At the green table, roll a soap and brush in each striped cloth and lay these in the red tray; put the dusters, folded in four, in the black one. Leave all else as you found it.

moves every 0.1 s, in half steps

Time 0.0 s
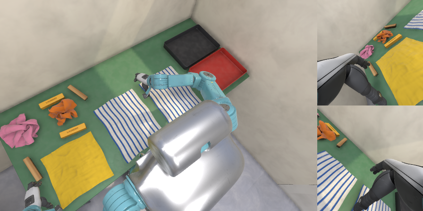C566 R506728373500600500437500577096t515488623i521606624m504606625e588702374 L406737234500600500563500422096t515512623i521394624m504394625e477720186

hold
B500500496
B500500484
B500500469
B500500456
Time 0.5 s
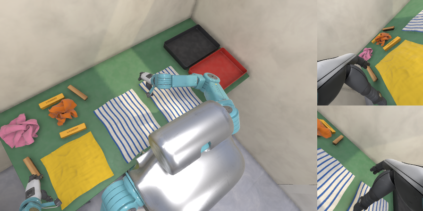C566 R513728375500600500442500581096t515488623i521606624m504606625e594702371 L404737244500600500558500418096t515512623i521394624m504394625e473720189

B500500445
B500500436
B500500431
B500500430
B500500433
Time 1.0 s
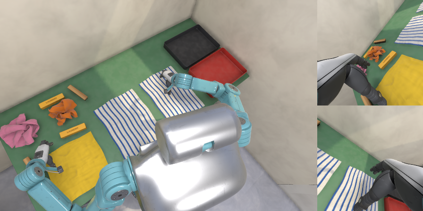C566 R542728380500600500464500593096t515488623i521606624m504606625e619702357 L404737280500600500536500407096t515512623i521394624m504394625e457720210

B500500439
B500500448
B500500460
B500500474
B500500489
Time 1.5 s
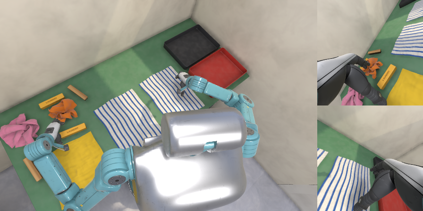C566 R561728380500600500479500598096t515488623i521606624m504606625e635702343 L409737303500600500520500402096t515512623i521394624m504394625e449720227

hold
hold
R500504500 L500504500 B500500499
R500516500e492532493 L500514500e496506493
R500532500e486562491 L500530500e492516489
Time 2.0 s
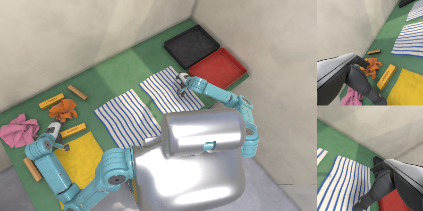C566 R561730380500600500479500598096t515488623i521606624m504606625e635705342 L409740303500600500520500402096t515512623i521394624m504394625e449720227

R500546500e484576491 L500544500e493528488
R501554502e487578489 L499554503e498532492
R500554500500500500500e487574489 L501554502498500501500e501534493
R500546500e488564495 L500546500e500534496
R500540500e488560499 L500540500500500500500e500532496
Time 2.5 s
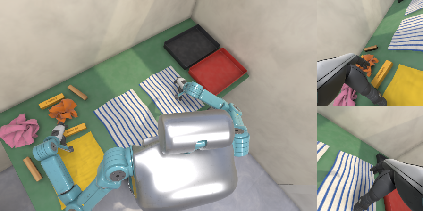C566 R561743380500600500479500598096t515488623i521606624m504606625e631724339 L409752303500600499520499402096t515512623i521394624m504394625e449729224

R500542500e487562498 L499542498e500532496
R500542500e486564496 L500544500e502532495
R500538500e485562497 L500538500e500530496
R500528500e480560502 L500526500e495528496
Re479542500 L500512500e495514496
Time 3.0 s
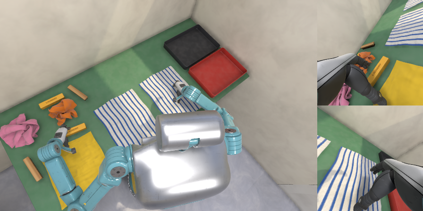C566 R561753380500600500479500598096t515488623i521606624m504606625e627741339 L409762303500600499520499402096t515512623i521394624m504394625e448737223

R500500500 Le498502496
hold
L501502497
hold
L498500501t500498501i500502501m500502500
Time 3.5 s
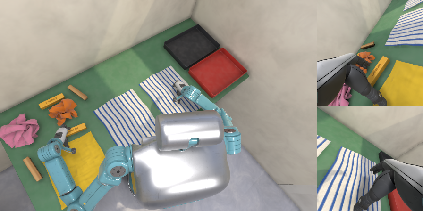C566 R561753380500600500480500598096t515488623i521606624m504606625e626743338 L409762303500600499520499402096t515512623i521394624m504394625e448737223

L490494515503496501500t500493501i500507501m500508500
L479486532505490502500t500489501i500511501m500512500
L466476550507486501500t500488501i500513500m500512500
L458472561507484501500t500488500i500511500m500512500
L455472568508482502500t500488500i500511500m500512500
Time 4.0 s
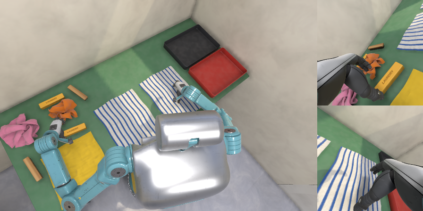C566 R561753380500600500480500598096t515488623i521606624m504606625e626743338 L401757315499600504531504405071t515497625i521411625m504410625e441737230

L453476569506482503500t500489500i500505500m500511500
L451486570505482502500t500495500i500505500m500505500
L450494572504484503500t500501500i500500499m499500500
L451498574504484503500t500493500i500506500m500502500
L451500574504484503500t499500500i500502500m500502500
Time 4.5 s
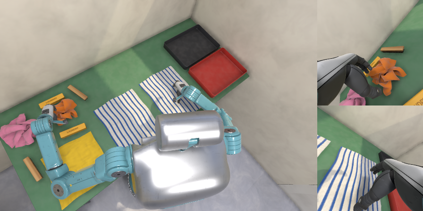C566 R561753380500600500480500598096t515488623i521606624m504606625e626743338 L389754332497600507544508411058t515490625i521416625m504417625e428733245

L453500573504484503500t500494500i500505501
L451500574503486501500t500501500i500500501
L451504574503486501500i500499500
L453510573501488502500i500499500
L456520569502492504500
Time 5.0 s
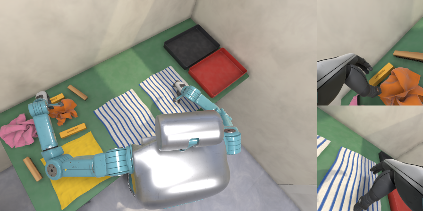C566 R561753380500600500480500598096t515488623i521606624m504606625e626743338 L375755353495600508556510418054t515487625i521419626m504419625e420726264

L456530567504496503500
L465534557503498501500
L473528546
L486518528
hold
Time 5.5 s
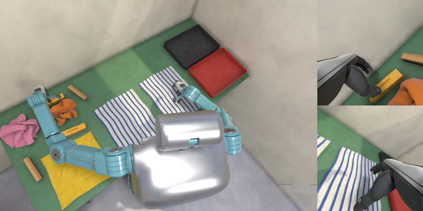C566 R561753380500600500480500598096t515488623i521606624m504606625e626743338 L367761365494599509558511419054t515488625i521419626m504419625e421726280

hold
hold
L498514501
L493528504497500499500
L492542507
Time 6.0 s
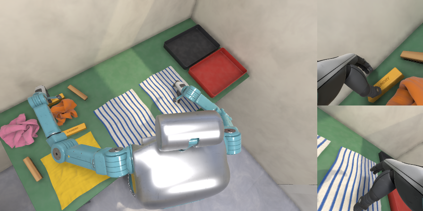C566 R561753380500600500480500598096t515488623i521606624m504606625e626743338 L366765365494600508558510419054t515488625i521419626m504419625e422726281

L492550507497500499500
L495556503
L498554501
L500548500
L500536500
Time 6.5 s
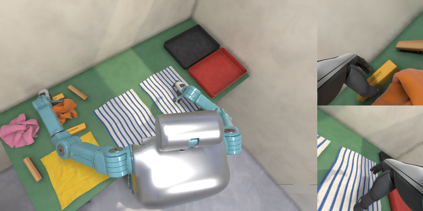C566 R561753380500600500480500598096t515488623i521606624m504606625e626743338 L365779366495600507558509419054t515488625i521419626m504419625e425729286

L500520500
hold
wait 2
Lt500495500i500505500m500505500
hold
Li500505500m500505500
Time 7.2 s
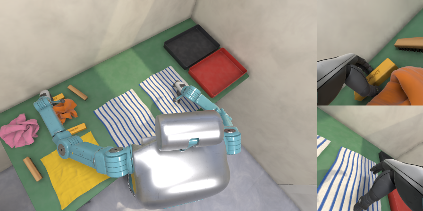C566 R561753380500600500480500598096t515488623i521606624m504606625e626743338 L365781366495600507558509419048t515485625i521422626m504422625e425730286

Lt500496500i500506500m500505500
Lt500496500i500506500m500505500
Lt500496500i500507500m500505500
Lt500495500i500507500m500505500
Lt500495500i500507500m500505500
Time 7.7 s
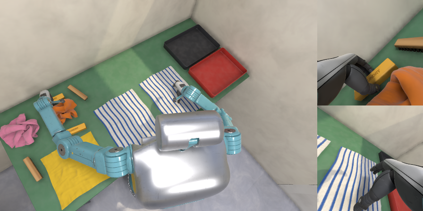C566 R561753380500600500480500598096t515488623i521606624m504606625e626743338 L365781366495600507558509419035t515480625i521430626m504429625e425730286

Lt500500499i500502500m500505500
Lt500496499i500505499m500501500
Lt501489498i500508498m500502499
Lt501482496i500511496m500503498
Lt501481496i499511497m500504498
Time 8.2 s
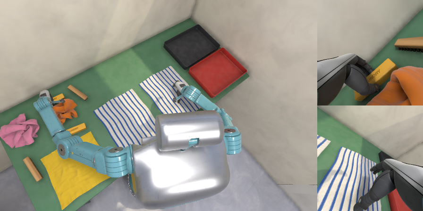C566 R561753380500600500480500598096t515488623i521606624m504606625e626743338 L365781366495600507558509419032t515479624i521432626m504431625e425730286

Lt501481496i499512497
Lm500505499
hold
Lt502483496
L500494500
L500482500
L500468500
L499460498
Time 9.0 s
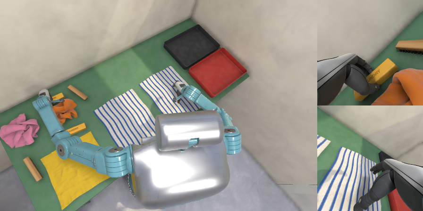C566 R561753380500600500480500598096t515488623i521606624m504606625e626743338 L365778366495600507558509419032t515479624i521432626m504431625e425729285

L502454499
L509450500
L519450501
L529448503
L540448503
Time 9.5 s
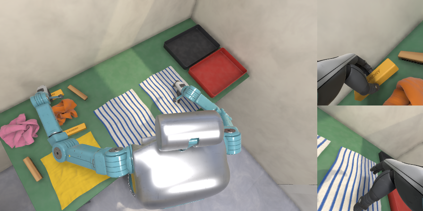C566 R561753380500600500480500598096t515488623i521606624m504606625e626743338 L368766366494600507558509419032t515479624i521432626m504431625e422727282

L548452501
L558464498
L571480493
L581490490
L589496488501498497500
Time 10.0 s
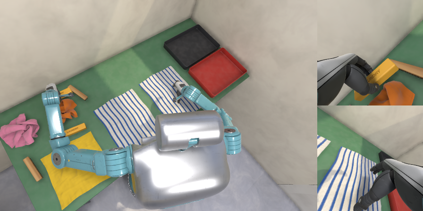C566 R561753380500600500480500598096t515488623i521606624m504606625e626743338 L386757365494600507558509419032t515479624i521432626m504431625e423730274

L591500487
L591500487
L590498490500498500500
L590500490
L589500488
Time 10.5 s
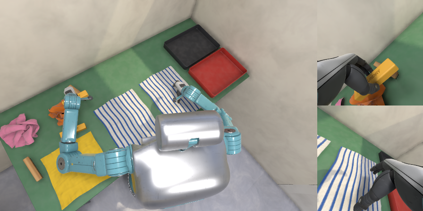C566 R561753380500600500480500598096t515488623i521606624m504606625e626743338 L408757362494600508559510420032t515479624i521432626m504431625e427736270

L591500487499500498500
L591502487499498498500
L590506490
L588510491
L588514491498498501500
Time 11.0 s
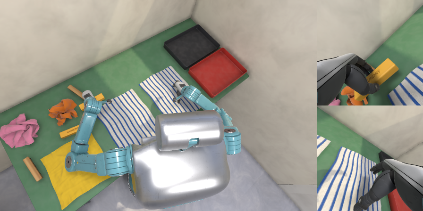C566 R561753380500600500480500598096t515488623i521606624m504606625e626743338 L435758359495600508560510421032t515479624i521432626m504431625e434743271

L587518489e530526518
L588520491499498498500e533526519
L588520491
L588520491
L588520491500500500500
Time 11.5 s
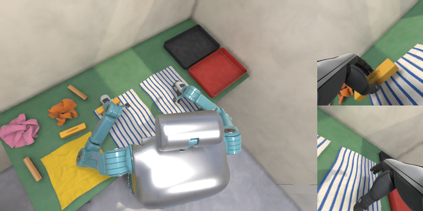C566 R561753380500600500480500598096t515488623i521606624m504606625e626743338 L456763357495600507562509422032t515479624i521432626m504431625e444751276

L587520489500498500500
L581518490
L567514493
L543508495499500498500
L519504497
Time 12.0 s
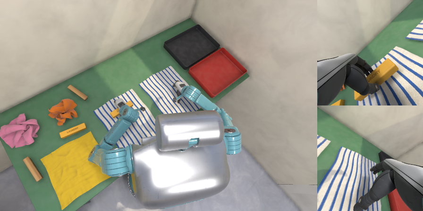C566 R561753380500600500480500598096t515488623i521606624m504606625e626743338 L477768354495600507563509423032t515479624i521432626m504431625e456756280

hold
hold
hold
L500506500
L500516500
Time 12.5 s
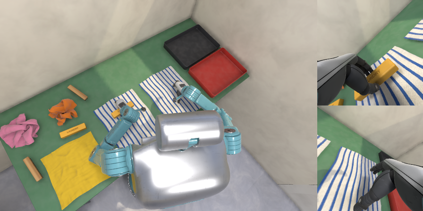C566 R561753380500600500480500598096t515488623i521606624m504606625e626743338 L478769354495600507563509423032t515479624i521432626m504431625e456757280

L501528502e494500489
L501534502
L500534500
L500532500
L502528499
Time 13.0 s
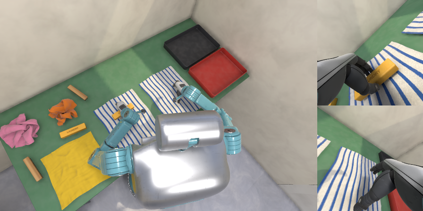C566 R561753380500600500480500598096t515488623i521606624m504606625e626743338 L478778354495600507563509423032t515479624i521432626m504431625e455757276

L503522501
L500512500
hold
hold
hold
Lt501491499i500507499m500503499
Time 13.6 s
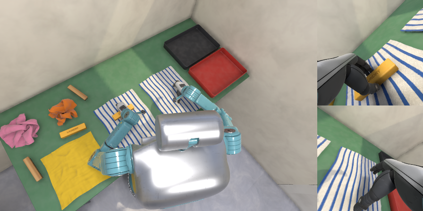C566 R561753380500600500480500598096t515488623i521606624m504606625e626743338 L478780354495600507563509423032t515479624i521432626m504431625e455757275

Lt499500500i500501500m500501500
Lt500501500i500499500m500499500
Lt500501500i500498500m500498500
Lt500501500i500497500m500497500
Lt500502500i500497500m500497500
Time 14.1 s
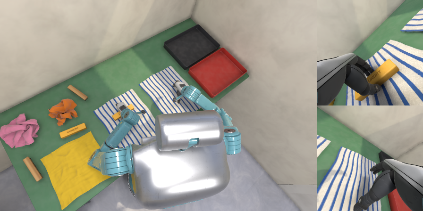C566 R561753380500600500480500598096t515488623i521606624m504606625e626743338 L478780354495600507563509423037t515481625i521429626m504429626e455757275

Lt500508500i500490499m500491500
Lt500506500
Lt500503499
Lt500499500i500498500
hold
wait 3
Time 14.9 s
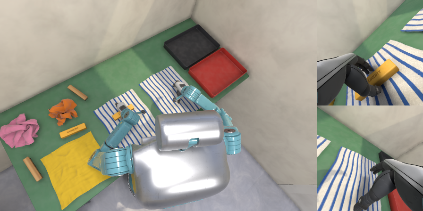C566 R561753380500600500480500598096t515488623i521606624m504606625e626743338 L478780354495600507563509423050t515486625i521420626m504420626e455757275

L501484502
L499466503
L497450504
L491444505500502500500
L476450511498510501500e475484525
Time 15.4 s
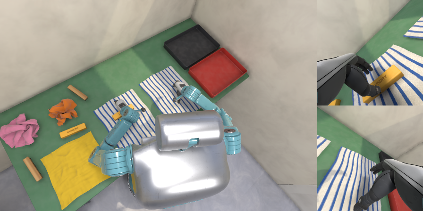C566 R561753380500600500480500598096t515488623i521606624m504606625e626743338 L477770355495600507562509422050t515485625i521420626m504420626e456757279

L461462516498518501500e456476515
L446474522496526502500
L436480525496530502500
L430482526496532502500
L430484526498534501500
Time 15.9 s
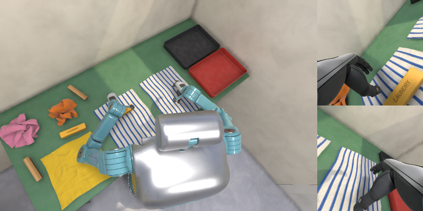C566 R561753380500600500480500598096t515488623i521606624m504606625e626743338 L465764360495600505545507411050t515485625i521420626m504420626e441748279

L431484528498534501500
L431484528498532501500
L431482528498532501500
L432484525496534502500
L432486525497534504500
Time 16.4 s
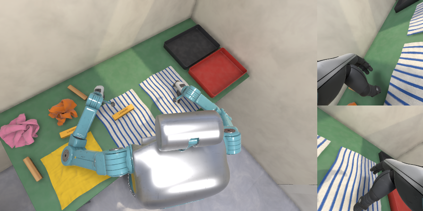C566 R561753380500600500480500598096t515488623i521606624m504606625e626743338 L446759367495600504515505401050t515485625i521420626m504420626e428737277

L432490525499532503500
L434500524498532501500
L434508522499532503500
L434514522499534503500
L434518522499534503500
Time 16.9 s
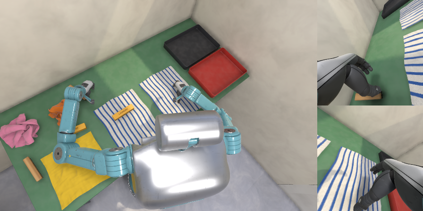C566 R561753380500600500480500598096t515488623i521606624m504606625e626743338 L428759374494600504485503401050t515485625i521420626m504420626e423729280

L436518521499534503500
L434518522500534504500
L434518522498532505500
L436518521497532504500
L446516518499528503500
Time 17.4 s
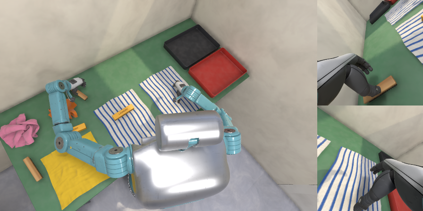C566 R561753380500600500480500598096t515488623i521606624m504606625e626743338 L409764380494600505452501412050t515485625i521420626m504420626e424724293

L459512513499522503500
L476508506
hold
L499502498501500502500
hold
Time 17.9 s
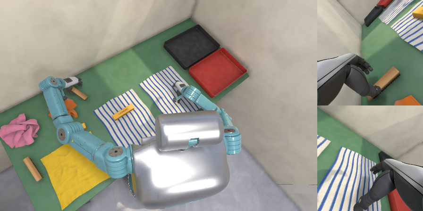C566 R561753380500600500480500598096t515488623i521606624m504606625e626743339 L403765382493600505444501417050t515485625i521420626m504420626e426720301

L500500500
L498500501
L498510501
L496520502
L495532503
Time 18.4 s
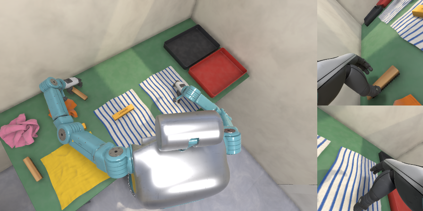C566 R561753380500600500480500598096t515488623i521606624m504606625e626743338 L403767382493600506444501417050t515485625i521420626m504420626e426720301

L494538506
L496544505
L498542501
L500534500
L500526500
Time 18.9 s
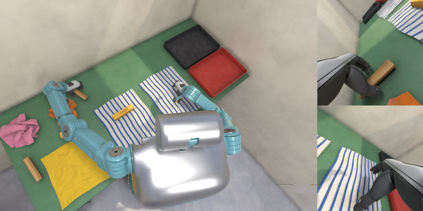C566 R561753380500600500480500598096t515488623i521606624m504606625e626743339 L402778383493600506444501417050t515485625i521420626m504420626e429721305

L500514500
hold
hold
hold
Lt500495500i500505500m500506500
hold
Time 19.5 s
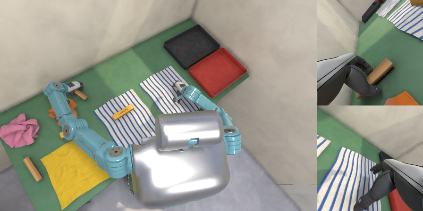C566 R561753380500600500480500598096t515488623i521606624m504606625e626743338 L402780383493600506444501417049t515485625i521421626m504421626e430722306

Lt500495500i500506500
Lt500495500i500506500m500506500
Lt500495500i500506500m500506500
Lt500495500i500506500m500506500
Lt500495500i500506500m500506500
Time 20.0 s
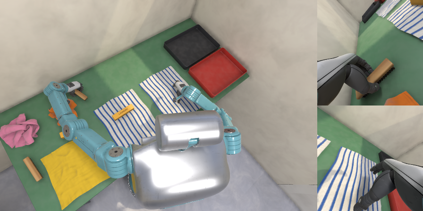C566 R561753380500600500480500598096t515488623i521606624m504606625e626743338 L402780383493600506444501417030t515477625i521431626m504432626e430722306

Lt500495500i500506500m500506500
Lt500498499i500502499m500501499
Lt500493499i500504499m500501499
Lt501488497i500506498m500502498
Lt501485496i500509497m501504498
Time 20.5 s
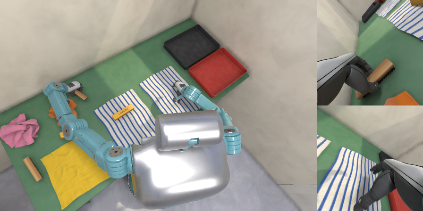C566 R561753380500600500480500598096t515488623i521606624m504606625e626743338 L402780383493600506444501417027t515475625i521433626m504433625e430722306

L500500500
Lt501486497i499510498m500506499
hold
Lt501486497
hold
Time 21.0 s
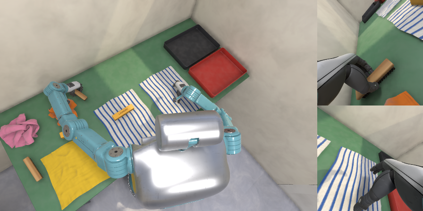C566 R561753380500600500480500598096t515488623i521606624m504606625e626743338 L402780383493600506444501417026t515475625i521434626m504434626e430722306

L500494500
L500480500
L500466500500498500500
L502456499
L514452497500494500500
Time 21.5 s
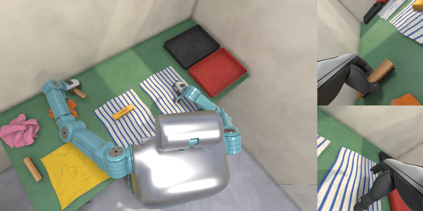C566 R561753380500600500480500598096t515488623i521606624m504606625e626743338 L403772383493600506445501417026t515475625i521434626m504434626e428721303

L536456494500488500500
L557462492500484500500
L573468488499478498500
L579474487499474498500
L580478484502474499500
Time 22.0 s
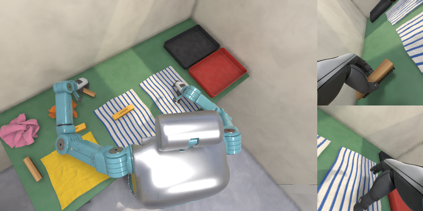C566 R561753380500600500480500598096t515488623i521606624m504606625e626743338 L419763380491600503462500408026t515475625i521434626m504434626e424727289

L575484480506472499500
L573490474506470499500
L569496472506468499500
L568500470508468498500
L570500469508468498500
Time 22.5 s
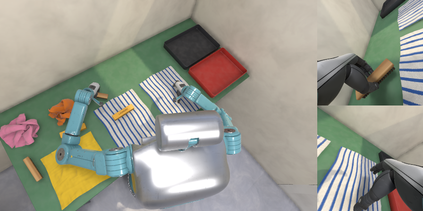C566 R561753380500600500480500598096t515488623i521606624m504606625e626743338 L438762373490599507489506401026t515475625i521434626m504434626e425732278

L570500469506468499500
L568500470506468499500
L566500471508468498500
L566500471506468499500
L568500470507468501500
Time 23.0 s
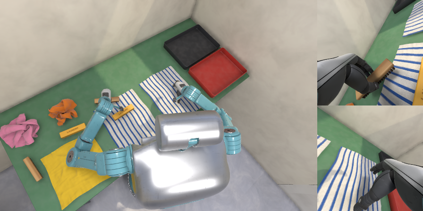C566 R561753380500600500480500598096t515488623i521606624m504606625e626743339 L456762365488599511519513403026t515475625i521434626m504434626e433743275

L568500470507468501500
L566502467507468501500
L565508465508470502500
L564518459508470502500
L564526454507470505500
